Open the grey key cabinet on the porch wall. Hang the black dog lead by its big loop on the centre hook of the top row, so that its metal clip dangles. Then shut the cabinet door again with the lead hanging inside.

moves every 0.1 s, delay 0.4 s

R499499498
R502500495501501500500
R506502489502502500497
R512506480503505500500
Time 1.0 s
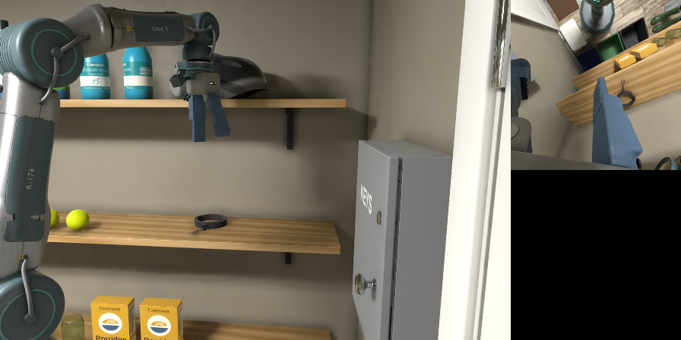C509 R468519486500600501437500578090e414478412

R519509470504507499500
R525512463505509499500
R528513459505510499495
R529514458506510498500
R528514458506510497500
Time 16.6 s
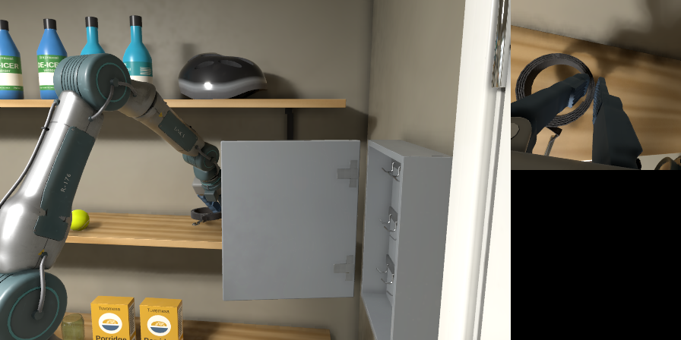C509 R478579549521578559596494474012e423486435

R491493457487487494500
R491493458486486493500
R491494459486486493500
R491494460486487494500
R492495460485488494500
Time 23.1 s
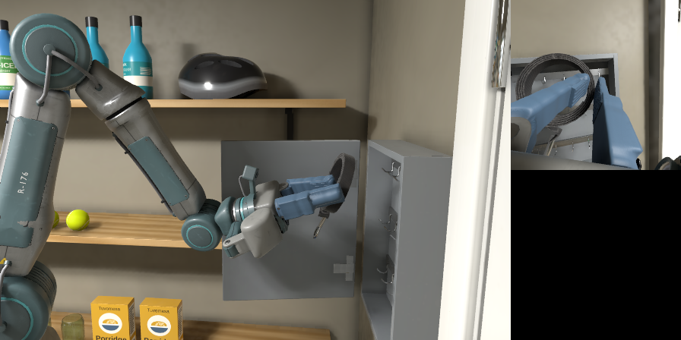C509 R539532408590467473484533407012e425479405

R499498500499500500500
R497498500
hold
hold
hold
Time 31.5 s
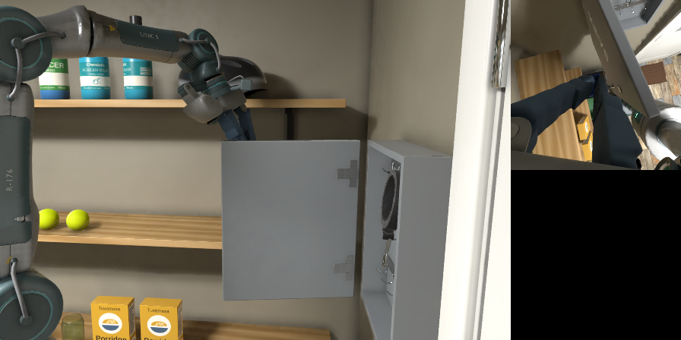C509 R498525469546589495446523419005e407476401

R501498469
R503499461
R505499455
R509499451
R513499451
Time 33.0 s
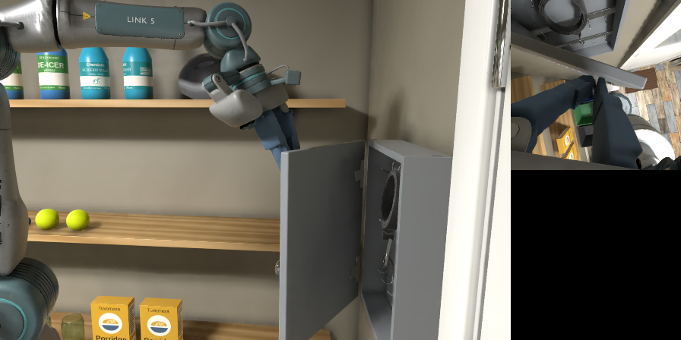C509 R520525415545589496446523419005e398476395

R521499489
R518498492
R515498494
R512499495
R510499496
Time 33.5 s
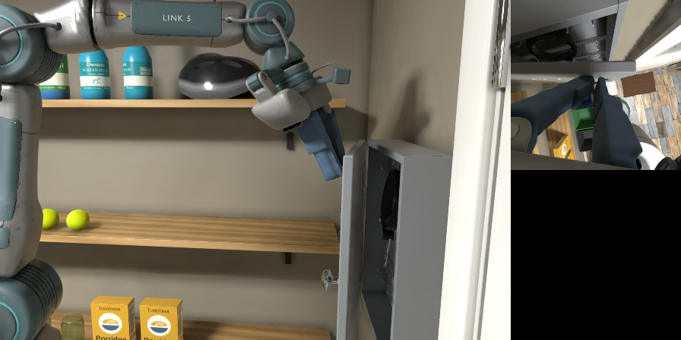C509 R536525404544589496446523419005e412476397

R510498497
R507499498
R504499498
R500499499500500500500
R498498500
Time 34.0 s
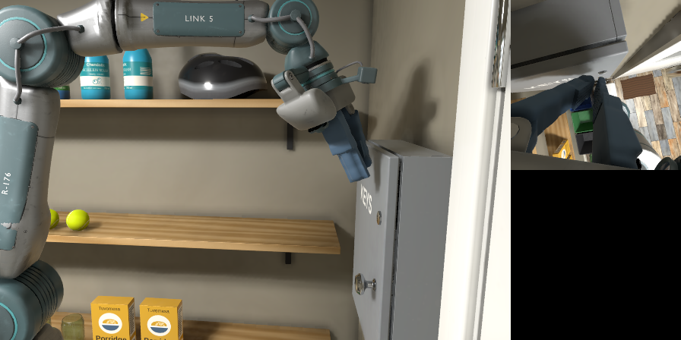C509 R545525401545589495446523419005e421478397

hold
hold
hold
hold
R497499501
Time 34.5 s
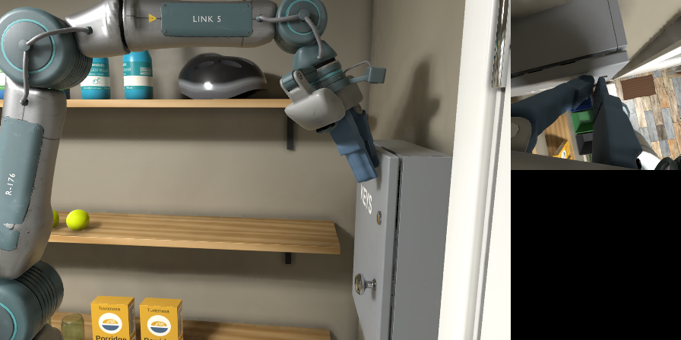C509 R547525400545589495446523419005e424478397

R496498502
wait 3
R491498501500500500504
R483496502500500500518
R471494503
R463492504500500500529
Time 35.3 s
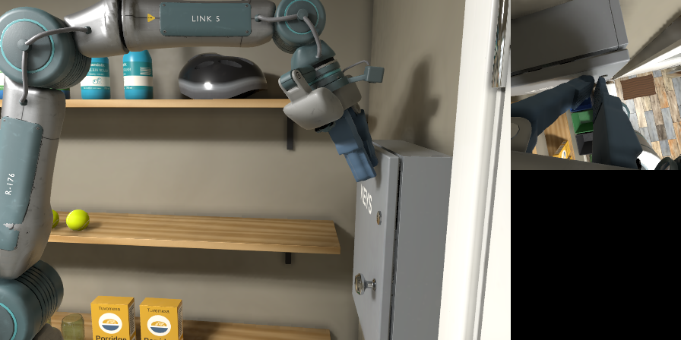C509 R546525401545589495446523419005e423478397

R459491505
R460492505500500500535
R463493504
R467494504500500501519
R474495503
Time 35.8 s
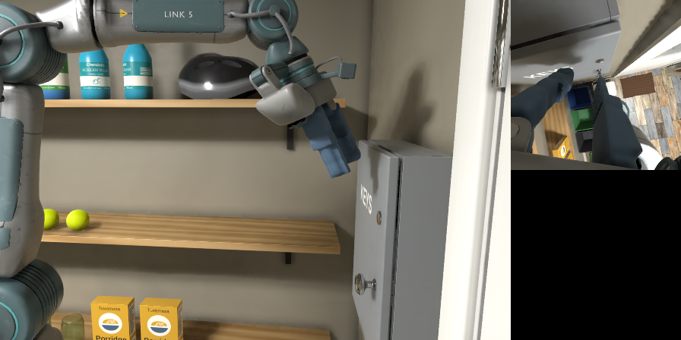C509 R534523402545589495446523419047e413477397

R483496501
R491498500500500500500
hold
hold
hold
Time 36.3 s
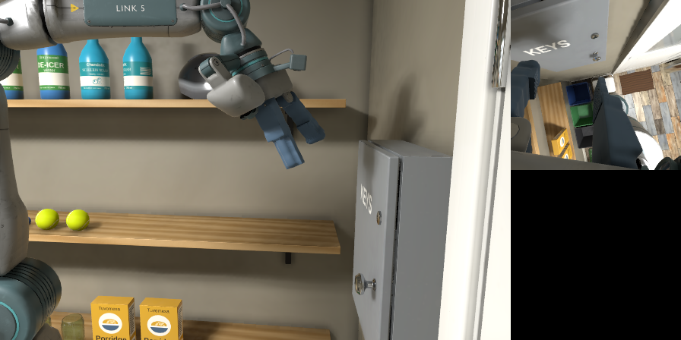C509 R518521404545589495446523419081e397476396

hold
hold
R498498499
hold
hold
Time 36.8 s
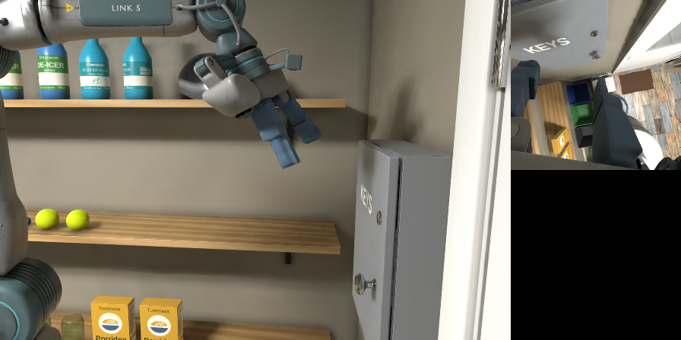C509 R517521404545589495446523419081e395476395

hold
hold
hold
hold
hold
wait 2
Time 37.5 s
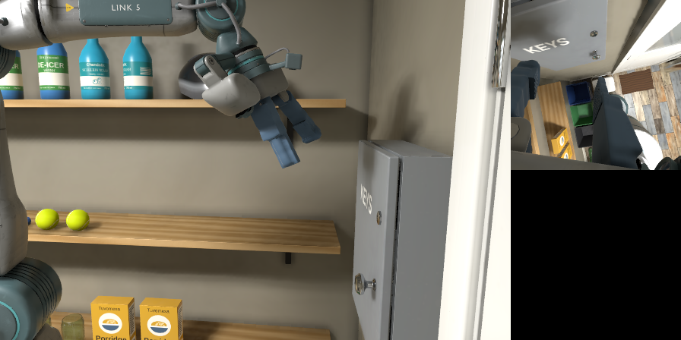C509 R517520404545589495446523419081e395476395

hold
hold
hold
hold
hold
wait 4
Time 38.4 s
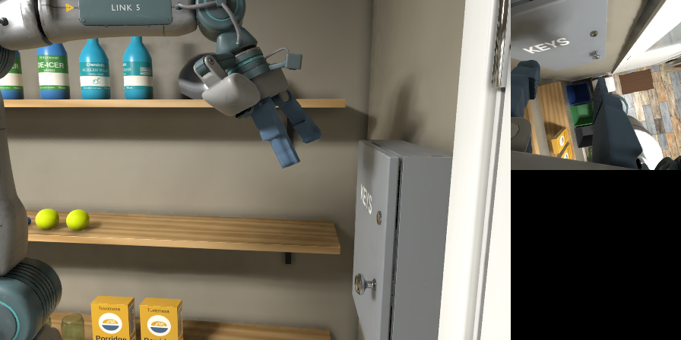C509 R517520404545589495446523419081e395476395

done
